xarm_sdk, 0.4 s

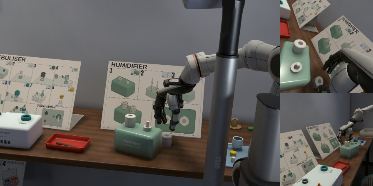R 469 235 98, 1 0 -100, 89 46 0, 52, tips 21 30 176, 34 103 178, 9 103 178, -14 57 94, -30 55 85. Camera -992 379 688, 95 -2 -31, -1 -100 5
arm.set_servo_cartesian([469.0, 234.8, 98.4, 179.7, 0.3, 117.7])
arm.set_gripper_position(322)
arm.move_thumb(21.3, 29.9, 176.3)
arm.move_index(34.1, 102.7, 177.7)
arm.move_middle(8.6, 102.8, 177.6)
arm.move_ring(-13.9, 56.6, 94.3)
arm.move_little(-30.0, 55.3, 84.8)

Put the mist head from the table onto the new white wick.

arm.set_servo_cartesian([471.6, 230.9, 83.1, 179.8, 0.3, 119.2])
arm.set_gripper_position(323)
arm.move_thumb(21.4, 29.7, 176.3)
arm.move_index(34.1, 102.8, 177.7)
arm.move_middle(8.6, 102.9, 177.5)
arm.move_ring(-13.9, 56.7, 94.2)
arm.move_little(-29.7, 55.7, 84.7)
